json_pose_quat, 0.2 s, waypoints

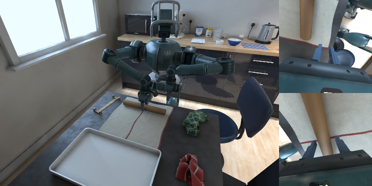R 386 -9 32, 0 -1 -100, 100 0 0, 62. L 298 138 88, 1 0 -100, -100 0 -1, 25. Base. Camera 1214 293 705, -78 -32 -54, -38 92 0
{"right": {"position": [0.386, -0.009, 0.032], "rotation": [0.003, 0.707, 0.707, -0.001], "gripper": 0.062}, "left": {"position": [0.298, 0.138, 0.088], "rotation": [0.002, -0.709, 0.706, -0.004], "gripper": 0.025}, "base": [0.000, 0.000, 0.000]}

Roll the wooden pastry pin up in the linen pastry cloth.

{"right": {"position": [0.379, -0.017, 0.059], "rotation": [-0.001, 0.707, 0.707, -0.001], "gripper": 0.025}, "left": {"position": [0.297, 0.136, 0.086]}}
